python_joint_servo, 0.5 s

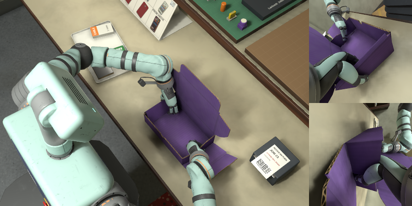R joints 30 44 -49 112 48 -46 -26, 457 -89 17, 65 1 -76, 2 100 3, 0, tips 10 32 104, 17 41 105, 5 42 104. L joints 49 42 -49 91 103 -86 -18, 460 127 22, 0 19 -98, -1 98 19, 27, tips 13 -23 103, 18 -62 105, 3 -63 104. Torso joints 295. Base. Camera -35 -470 1312, 31 42 -85, 81 -59 0
right.servo_j([0.519, 0.768, -0.847, 1.961, 0.834, -0.804, -0.462])
right.gripper.move(0.000)
right.move_thumb(0.010, 0.032, 0.104)
right.move_index(0.017, 0.041, 0.105)
right.move_middle(0.005, 0.042, 0.104)
left.servo_j([0.858, 0.725, -0.857, 1.583, 1.792, -1.498, -0.315])
left.gripper.move(0.027)
left.move_thumb(0.013, -0.023, 0.103)
left.move_index(0.018, -0.062, 0.105)
left.move_middle(0.003, -0.063, 0.104)
torso.move(0.295)
base.move(0.000, 0.000, 0.000)

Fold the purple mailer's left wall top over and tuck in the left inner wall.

right.servo_j([0.516, 0.760, -0.856, 1.933, 0.824, -0.781, -0.483])
right.move_thumb(0.017, 0.061, 0.089)
right.move_index(0.016, 0.021, 0.094)
right.move_middle(0.004, 0.034, 0.099)
left.servo_j([0.731, 0.744, -0.713, 1.549, 1.930, -1.389, -0.573])
left.gripper.move(0.005)
left.move_thumb(0.014, -0.037, 0.100)
left.move_index(0.017, -0.047, 0.102)
left.move_middle(0.003, -0.054, 0.104)
